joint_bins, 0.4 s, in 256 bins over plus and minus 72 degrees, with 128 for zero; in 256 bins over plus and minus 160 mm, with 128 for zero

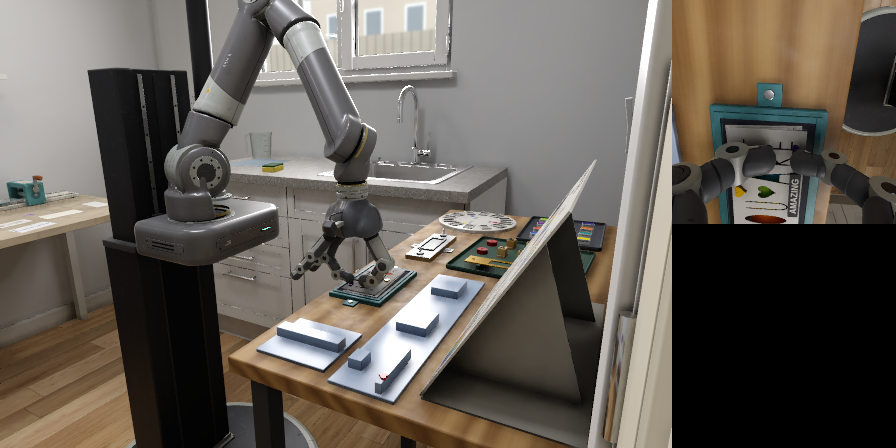R joints -65 24 -64 135 25 44 141, 434 42 20, 3 0 -100, -100 0 -3, 11, tips 0 -19 158, 30 125 157, 0 15 157, -30 123 158. Torso joints 696. Camera 864 -718 379, -51 82 -26, 85 52 -2

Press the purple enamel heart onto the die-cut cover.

116 121 114 126 114 136 135 27 128 128 128 128 128 128 128 130 129 128 128 128 128
